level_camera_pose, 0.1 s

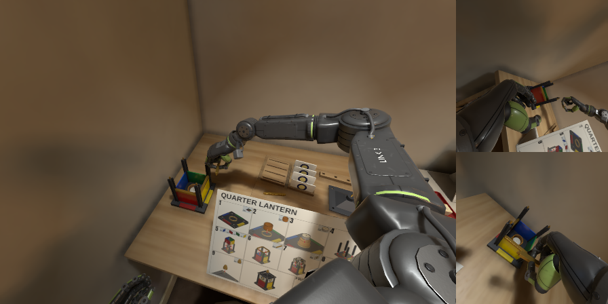R -41 510 472, -1 100 0, -98 -1 18, 0, tips 17 35 106, 19 56 108, 7 44 64, -10 41 58, -21 40 52. L -203 527 95, 62 -8 78, 75 -26 -61, 26, tips 15 -27 124, 21 -67 125, 4 -67 126, -12 -68 122, -27 -70 109. Base. Camera 678, 0 66 75, 100 0 0
R490628368499600500402499518000t500500500i500500500m500500500r500500500l500500500 L449632274562492578575474439026t500500500i500500500m500500500r500500500l500500500 B500500500

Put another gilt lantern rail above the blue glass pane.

R478620368499600500402499520000t501504499i501495498m500501499r500501499 L449632274562492578575474439025r500501500
